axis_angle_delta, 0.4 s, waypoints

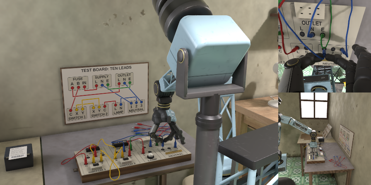R 533 -123 906, -2 0 -100, -20 -98 0, 4, tips 0 -16 158, 30 95 176, 0 11 161, -30 95 176. Camera -469 645 1519, 82 -51 -27, -53 -85 0

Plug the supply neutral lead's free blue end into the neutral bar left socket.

position: 0.0 0.0 -0.8; rotation: 0.26 -0.96 -0.02 0.2; gripper: 0.0; thumb: 0.0 1.4 -0.9; index: 0.0 0.1 0.0; middle: 0.0 -2.3 -1.6; ring: 0.0 0.0 0.0
